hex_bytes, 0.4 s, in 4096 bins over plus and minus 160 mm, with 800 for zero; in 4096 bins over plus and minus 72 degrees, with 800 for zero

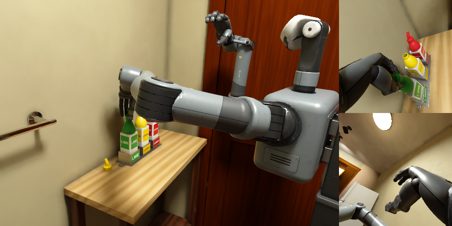R 177 -52 926, -48 32 -82, -27 -94 -21, 68, tips 17 4 124, 27 89 125, 6 89 125, -16 89 121. L -159 305 973, -4 100 7, 27 7 -96, 24, tips 18 -27 123, 25 -67 125, 6 -68 124, -14 -62 121. Base. Camera 521, 1 28 96, 100 -4 0

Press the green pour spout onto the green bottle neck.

8008008008008008004848008008008008008008008008008008008007F77F98187DB80F807E9280E7717A57F38517D880082A7F0800800800800800800
